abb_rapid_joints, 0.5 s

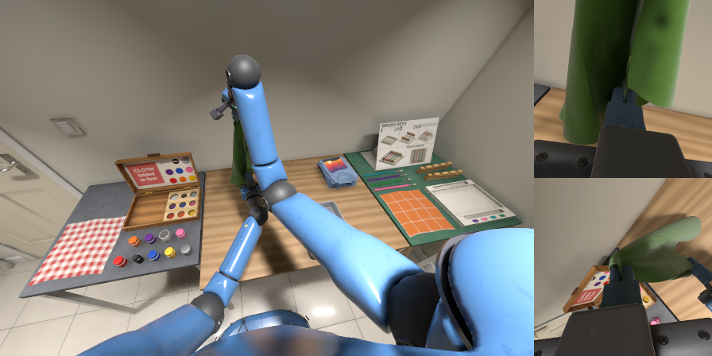R joints -20 61 92 -6 -114 57, 700 -18 531, 61 12 -78, -49 -71 -50, 2. L joints -35 16 85 -71 -41 69, 674 -33 251, 100 5 -7, 5 -100 0, 2. Torso joints 720. Base. Camera 108 -14 845, 66 -12 -74, -18 -98 0
T_ROB_R: MoveAbsJ [-19.6,60.9,92.0,-6.1,-114.4,56.9], vmax, fine, tool0;
T_ROB_R: g_MoveTo 1.9;
T_ROB_L: MoveAbsJ [-35.0,15.8,84.8,-70.8,-40.5,68.7], vmax, fine, tool0;
T_ROB_L: g_MoveTo 1.9;
Set_torso [719.8];
Set_base [0.0,0.0,0.0];

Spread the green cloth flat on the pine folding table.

T_ROB_R: MoveAbsJ [-19.1,60.7,92.1,-4.5,-114.2,58.0], vmax, fine, tool0;
T_ROB_R: g_MoveTo 0.0;
T_ROB_L: MoveAbsJ [-35.4,13.7,89.0,-66.0,-40.9,62.4], vmax, fine, tool0;
T_ROB_L: g_MoveTo 0.3;
